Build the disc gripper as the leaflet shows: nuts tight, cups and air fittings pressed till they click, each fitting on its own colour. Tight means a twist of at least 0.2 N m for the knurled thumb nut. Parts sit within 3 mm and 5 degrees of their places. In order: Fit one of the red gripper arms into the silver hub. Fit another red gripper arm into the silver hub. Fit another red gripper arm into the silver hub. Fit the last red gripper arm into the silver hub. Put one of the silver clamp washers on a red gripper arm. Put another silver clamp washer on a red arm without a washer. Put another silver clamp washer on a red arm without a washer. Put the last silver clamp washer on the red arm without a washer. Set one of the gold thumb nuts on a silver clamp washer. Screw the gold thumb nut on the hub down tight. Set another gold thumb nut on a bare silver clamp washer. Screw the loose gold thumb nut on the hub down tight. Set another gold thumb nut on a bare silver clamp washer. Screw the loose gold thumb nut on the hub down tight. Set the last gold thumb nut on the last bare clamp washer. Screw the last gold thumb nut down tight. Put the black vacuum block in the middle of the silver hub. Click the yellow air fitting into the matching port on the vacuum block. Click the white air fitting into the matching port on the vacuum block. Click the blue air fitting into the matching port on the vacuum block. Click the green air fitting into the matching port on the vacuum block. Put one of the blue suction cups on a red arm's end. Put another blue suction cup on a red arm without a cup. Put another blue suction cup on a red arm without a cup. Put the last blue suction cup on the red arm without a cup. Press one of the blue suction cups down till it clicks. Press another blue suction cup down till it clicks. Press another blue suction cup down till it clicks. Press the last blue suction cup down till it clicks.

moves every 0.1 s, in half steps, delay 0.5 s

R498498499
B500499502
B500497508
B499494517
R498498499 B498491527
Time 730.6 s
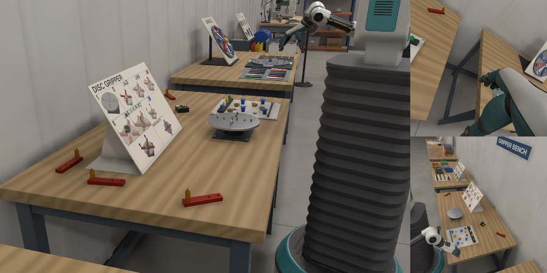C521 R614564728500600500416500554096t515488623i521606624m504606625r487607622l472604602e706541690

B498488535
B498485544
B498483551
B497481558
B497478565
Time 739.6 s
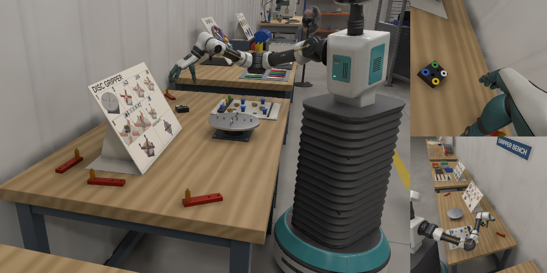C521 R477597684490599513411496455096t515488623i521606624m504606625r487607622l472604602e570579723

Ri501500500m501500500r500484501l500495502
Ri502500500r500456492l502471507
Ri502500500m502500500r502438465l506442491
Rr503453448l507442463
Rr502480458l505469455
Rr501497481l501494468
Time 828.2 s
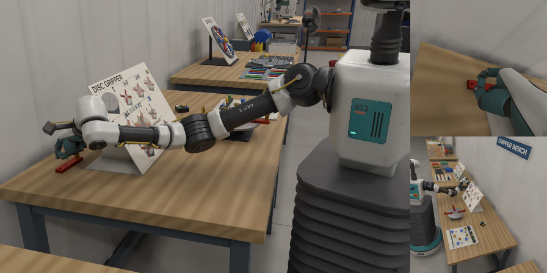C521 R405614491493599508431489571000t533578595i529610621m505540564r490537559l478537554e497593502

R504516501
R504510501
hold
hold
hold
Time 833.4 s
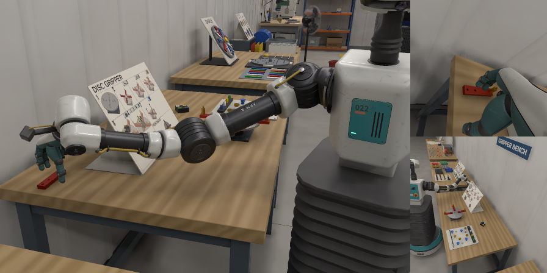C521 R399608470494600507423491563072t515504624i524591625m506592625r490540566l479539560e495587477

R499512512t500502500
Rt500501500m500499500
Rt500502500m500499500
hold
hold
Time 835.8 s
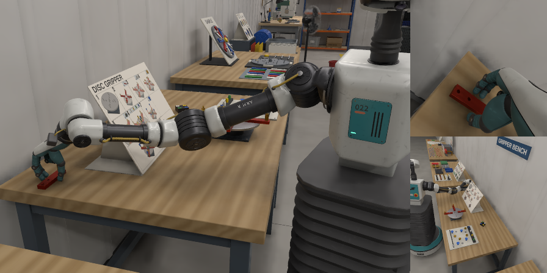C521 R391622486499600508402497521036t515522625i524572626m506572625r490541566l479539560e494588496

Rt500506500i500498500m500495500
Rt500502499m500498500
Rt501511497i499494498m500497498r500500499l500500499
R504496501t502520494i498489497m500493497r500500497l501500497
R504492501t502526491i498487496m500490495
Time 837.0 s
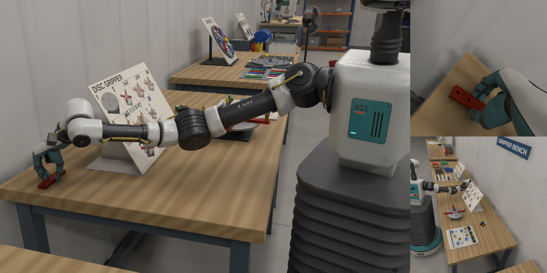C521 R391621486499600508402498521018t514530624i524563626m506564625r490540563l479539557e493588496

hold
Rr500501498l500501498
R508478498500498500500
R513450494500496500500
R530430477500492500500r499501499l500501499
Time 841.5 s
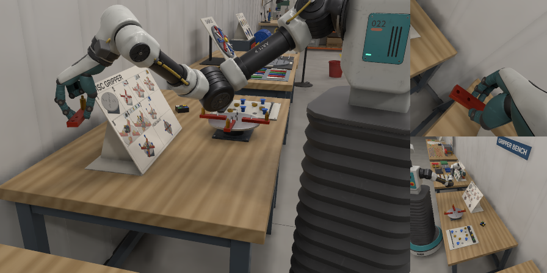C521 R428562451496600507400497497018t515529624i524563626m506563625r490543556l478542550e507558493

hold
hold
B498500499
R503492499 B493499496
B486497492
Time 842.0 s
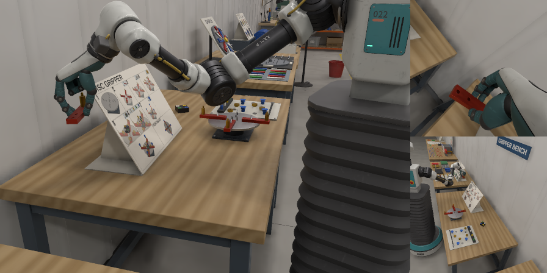C521 R428561451497600507400497497018t515529624i524563626m506563625r490543556l478542550e508554493

B478496487
B471495482
B463493477
B457492474
B451492470
B446491468
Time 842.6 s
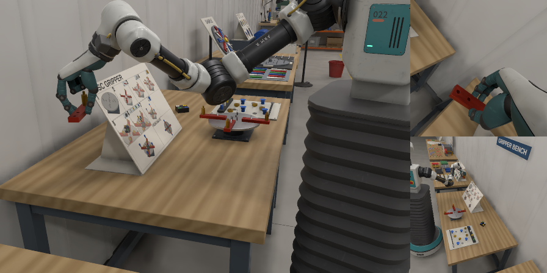C521 R429560455497600507400497498018t515529624i524563626m506563625r490543556l478542550e509553497

B441490464
B437490462
B434490460
B431489459
B430489457
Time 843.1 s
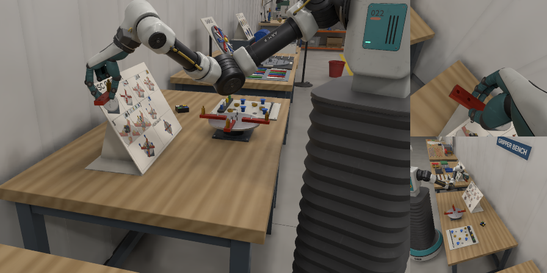C521 R436560490497600507400497507018t515529624i524563626m506563625r490543556l478542550e519553524

B429489457
B431490458
B433490460
Rt502523492 B435490461
B436489461
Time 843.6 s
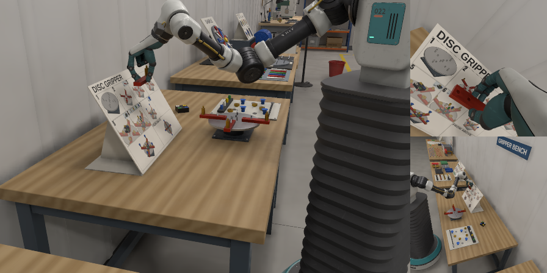C521 R454560543498600508402497520018t515529624i524563626m506563625r490543556l478542550e541553566

B441490464
B445491467
B451492471
B458493474
B463494477
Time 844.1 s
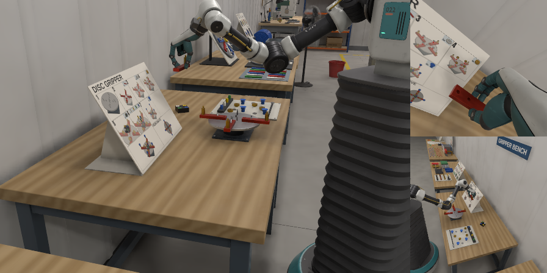C521 R482560599500600508406497535018t515529624i524563626m506563625r490543556l478542550e572554607

R498498496501500498500 B471495482
B477496487
B486497491
B493499496
hold
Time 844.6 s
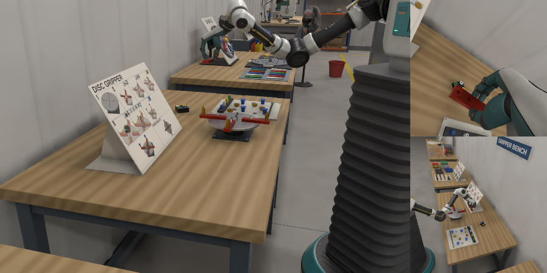C521 R510560639500600507411497545018t515529624i524563626m506563625r490543556l478542550e599554637

hold
hold
hold
hold
hold
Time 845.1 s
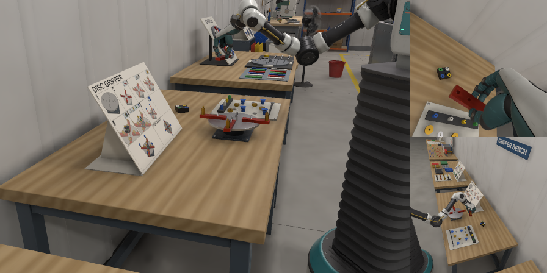C521 R522560653501600508413497549018t515529624i523563626m506563625r490543556l478542550e610553647

hold
hold
R510492471500498500500
R519488443
R528484411500494500500
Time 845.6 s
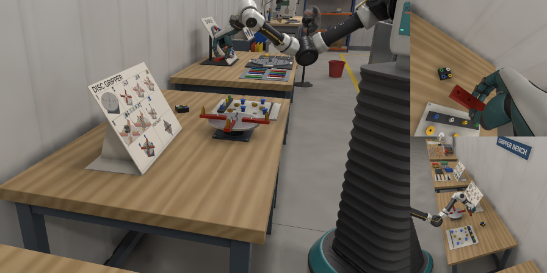C521 R521560652501600508413497549018t515529624i523563626m506563625r490543556l478542550e610553647

R532482391500492500500
R536480377500490500500
R537484373500490500500
R538498371500488500500
R537518380500488500500
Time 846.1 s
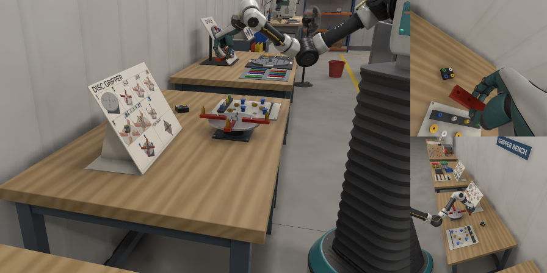C521 R522560648501600508413497548018t515529624i523563626m506563625r490543556l478542550e610555643

R531554403500488500500
R522588431500490500500
R513614463500490500500
R506622487499490502500
R503616499499490502500
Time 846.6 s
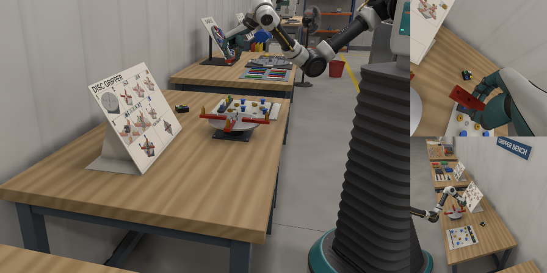C521 R530557619500600508409497541018t515529624i523563626m506563625r490543556l478542550e611562619

R504604501499492502500
R504582498
R504564498500498500500
R501534498
R503512499
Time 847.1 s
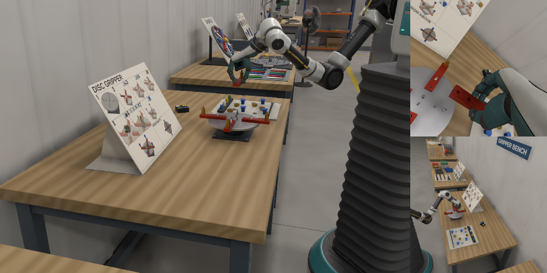C521 R535579604499600508406497533018t515529624i523563626m506563625r490543556l478542550e625573609

hold
hold
hold
hold
hold
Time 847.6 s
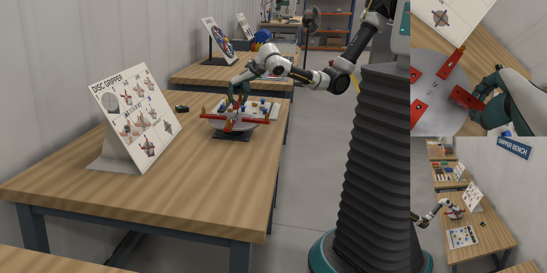C521 R535599604499600508404497529018t515529624i523562626m506563625r490543556l478542550e633578612

R500494500
hold
Rt502522493i499487495
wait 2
R504500501499498502500
R507502500499496502500
R507504500
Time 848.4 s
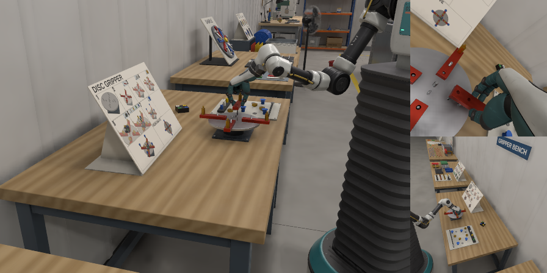C521 R535599604499600508404496529018t515529624i523562626m506563625r490543556l478542550e632578613

R503502499
R501502498t504524492i497489496
R501504498
R503508499
R503510499
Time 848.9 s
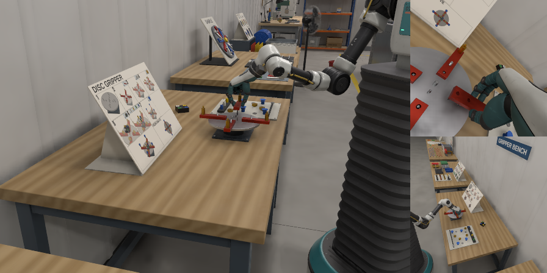C521 R535600604498600507404496528018t514529625i525561625m506563625r490543556l478542550e633578614

R503510499
R504508498
R504510498
R503508499
R503508499
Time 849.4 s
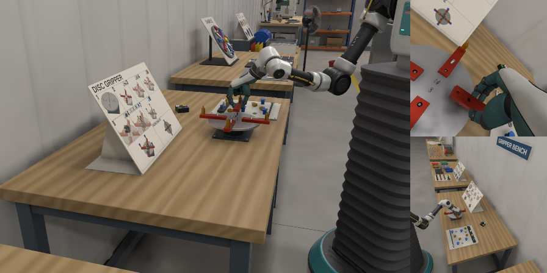C521 R535602604498600507404496527018t514529625i524562625m506563625r490543556l478542550e634579614

R503506499
R503506499
R503504499
hold
hold
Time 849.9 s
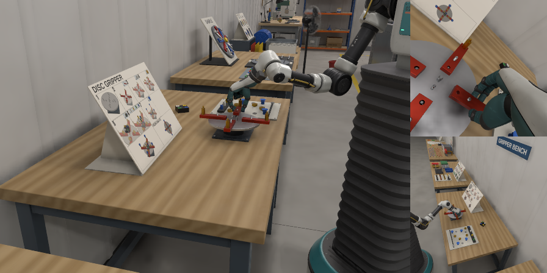C521 R535605604498600507404496527018t515529625i524562625m506563625r490543556l478542550e635579614

R501498498500498500500t501512497i499494498m500494498
Rt500499500i500499500m500499500
Rt500498500i500502500m500502500
R503496499t500496500i500504500m500504500
R503478499t500495500i500507500m500506500r500499502l500499501
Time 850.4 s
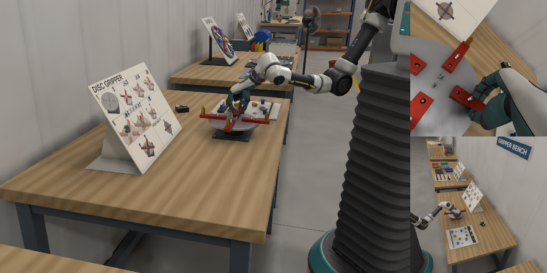C521 R535607604498600507404496527018t515529625i524562625m506563625r490543556l478542550e635579614

R502454501m500506500r500500504l501498505
R500424507i500503500m500503500r500499504l500498504
R502414523500494500500t501500500r500497504l501499505
R503434560501476498500r500498504l501499504
R505468597503458495500r500499505l501499504
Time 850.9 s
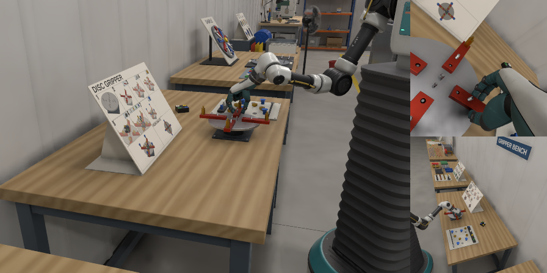C521 R535607604498600507404496526025t514526625i524566625m506566625r490543556l478542550e635579614

R513490607507444490500t500501500l500500502
R522490589506438487500l500500502
R536492565506434484500r500500501l500500501
R544496546506434484500
R550502533504434483500
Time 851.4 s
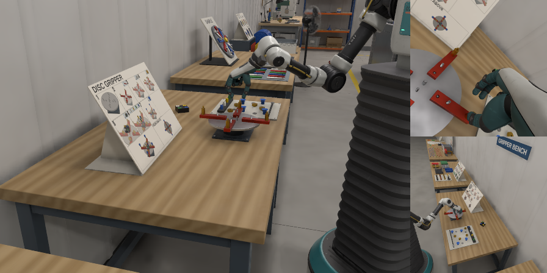C521 R535592612498600508401497517032t515523625i524570626m506570625r490540563l479539557e631577620

R554506527501434481500
R558512522497432479500
R559516520493434481500
R558520522487436484500
R552522523481442489500
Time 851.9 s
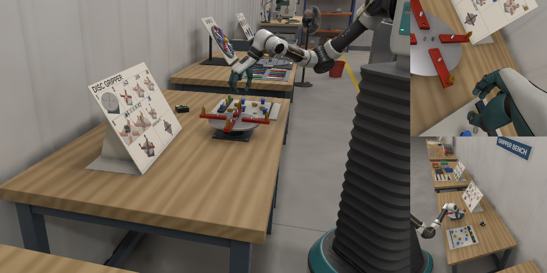C521 R542592631503599514407508464031t515524625i524570626m506570625r490540566l478539560e633565661

R537522527477452499500
R518524534476464508500
R499540540481478514500
R489558538487488516500
R494566520493496510500
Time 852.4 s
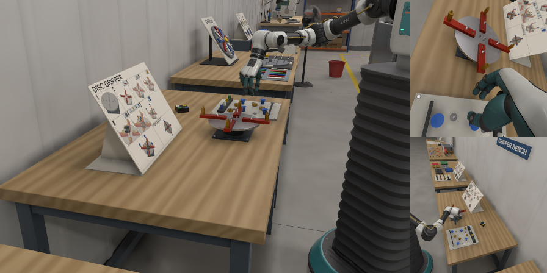C521 R556596637510599514442517420031t515524625i524570625m506570625r490540566l478539560e635540684

R499560502
R502536494500500500500
R502514494
hold
hold
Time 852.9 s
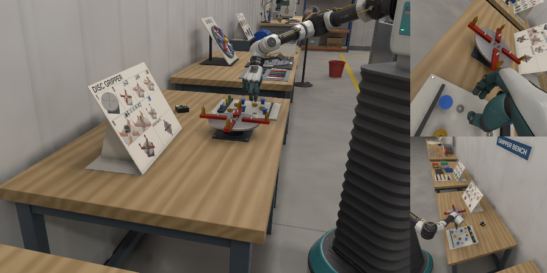C521 R557606645500600500462500407031t515524625i524570625m506570625r490540566l478539560e636528689

hold
R502512497t500506500i500494500m500495500
R503526495
R503532495502500501500t500506500i500494500m500495500
R502526497t500501500i500498500m500498500
R501518498t500506498i499496499m500497499l501500499
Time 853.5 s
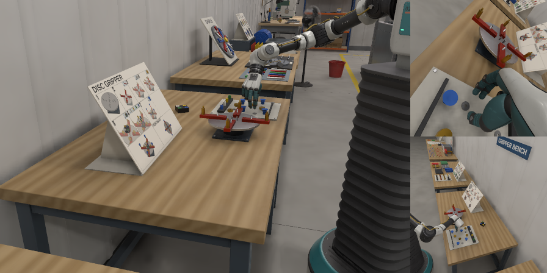C521 R557613644500600499462499407031t515524625i524570626m506570625r490540566l478539560e638540685

R501510498t500502500i500498500m500497500l501500500
R501504498t500507498i499496499m500497499r500500499l500500499
Rt501513496i499494498m500494498r500500497l500500498
Rt502518494i499491497m500493497l501500497
Rt501507498i500496499m500497499r500500497l501501497
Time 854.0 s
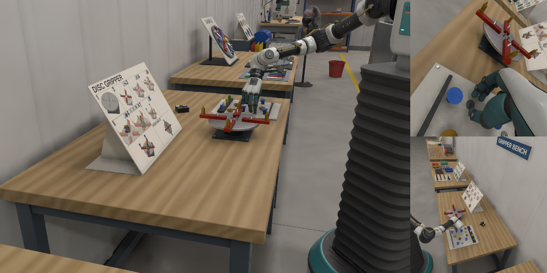C521 R558619644500600500462500407019t515530625i524563626m506565625r490540566l478539560e639547682

Rt500499501i500500501m500502501r500500497
Rt500503499i500499500m500501500l500500498
R499500497t501507497i499497499m500498499r500500497l500500498
Rt501508497l500500498
Rt501509497i499496499m500497499r500501497l500501498
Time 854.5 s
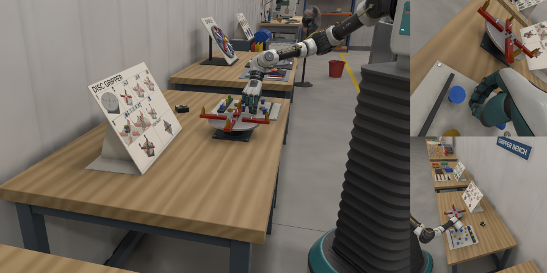C521 R558620644500600500462500407002t516540622i523557624m506558623r490540563l479539557e639548681

R500500500t501509496l500501498
Rr500501498
Rr500501498l500501499
Rl500501499
Rr500501499
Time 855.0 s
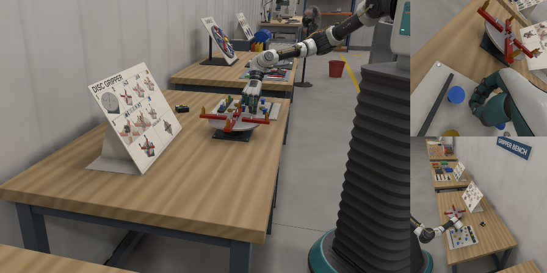C521 R558620644500600500462500407001t516540622i523557624m506557623r490540559l479540554e639548681

Rr499502499
hold
R501496498
R501492498
R501486498t501509497
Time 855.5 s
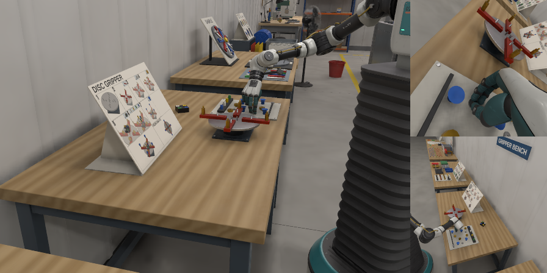C521 R558620644500600500463500407001t516541622i523557624m506557623r490542556l478542551e639548681

R501480498t500503499i500498499m499500500
R501476498
R501480498
R501488498m501500500
Rt500503499
Ri499497499
Rt500504499
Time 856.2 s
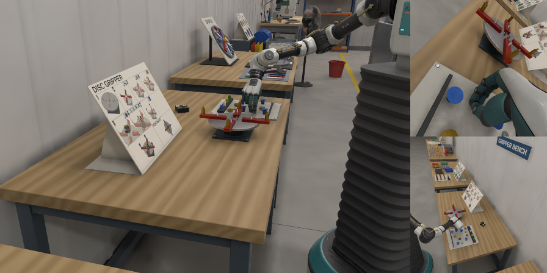C521 R557618644500600500462500407001t516541622i523557625m506558623r489543556l478542551e639546682

R501492498t500503499
R501470498
R502444497
R496414488498500499500
R489396473
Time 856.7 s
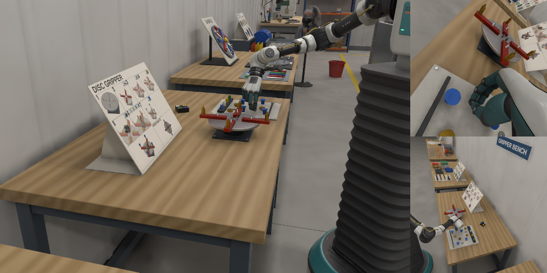C521 R557616644500600500462500407001t516542621i523558624m506557623r489543556l478542551e639544684

R475402440496500499500
R463420411
R456452393496502499500
R451474393497502501500
R450490387
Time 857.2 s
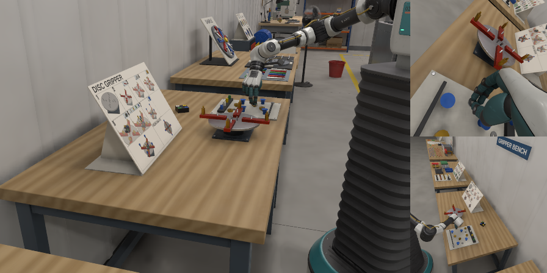C521 R557607643500600500462500407001t516542621i523558625m506557623r489543556l478542551e637533688

R447494381497500501500
R446496372497500501500t501504499i500496499m500499500
R444496368497500501500t501506498i499495498m499498499
R445496370497500501500t501508497
R446498372497500501500i499494498m500498499
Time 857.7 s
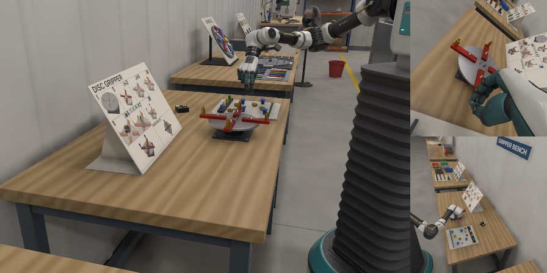C521 R549591624500600497462497408001t516542621i523558625m506557623r489543556l478542551e630548676

R448504379497500501500
R453516394
R467532420498500503500
R483548457
R494548487
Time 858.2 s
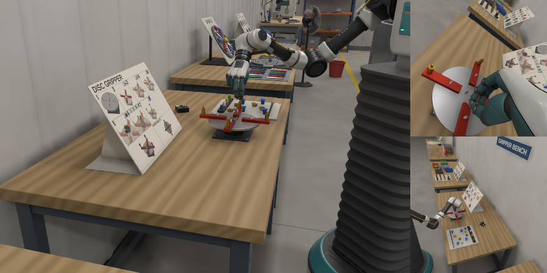C521 R535590593501600494462495408000t516542622i523558625m506556622r489543556l478542551e616565635

R498528499
R502506501
hold
hold
hold
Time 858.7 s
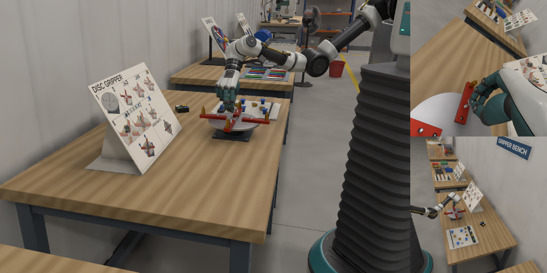C521 R525596569501600492462493408000t516543621i523559625m506555622r489543556l478542551e609559610

hold
hold
hold
hold
R502500504493500496500
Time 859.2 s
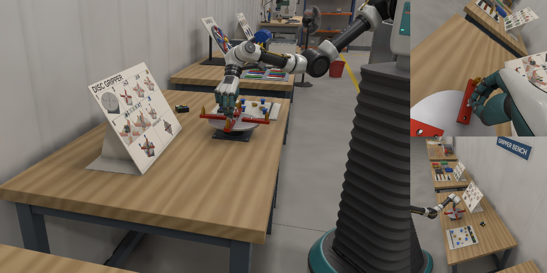C521 R525600569500600492462493408000t516543621i523559625m506555622r489543556l478542551e609559610

R501502506488500492500
R501502506490500493500
R503502499
R504504498
R504504498
R503504499
R503504499
hold
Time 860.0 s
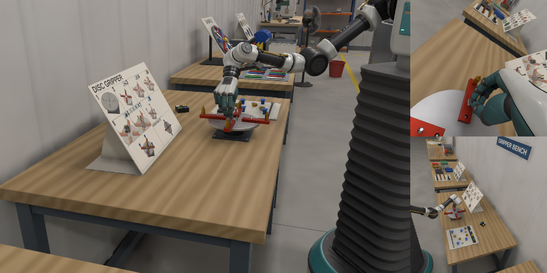C521 R525601570504599486462489408000t516543621i523559625m506555622r489543556l478542551e608558612

hold
R503498499
hold
hold
Rt501505498i499494498m500501501r500500501
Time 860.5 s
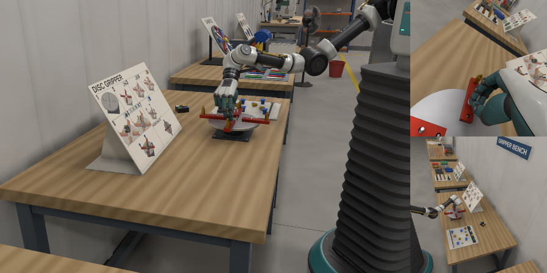C521 R525603570505599486462489408000t516543621i523559625m506555622r489543556l478542551e608558612

R503496499t500498501i499498499m500503502r501498503l501499503
Rt500491503i500502500m500506503r501497508l501497505
R503492499t499489503i500503500m500506502r500498505l500498504
R503476499
R504456505501502498500r500500502l500500502
R509446533501512491500r500500502
R518450567505522482500r500500502
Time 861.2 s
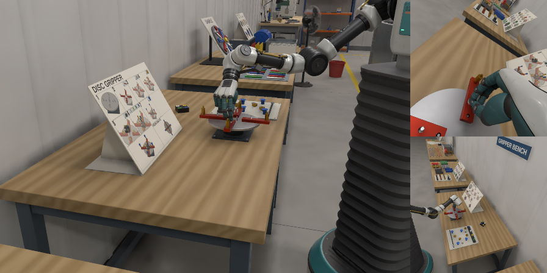C521 R525603570504599486462489408000t516543621i523559625m506556623r490543557l478541552e608558612

R532464600509534472500r500500502l501500502
R539474618513542466500r500500502
R546482622517548463500
R552482621519552465500l500500501
R555484612521554466500
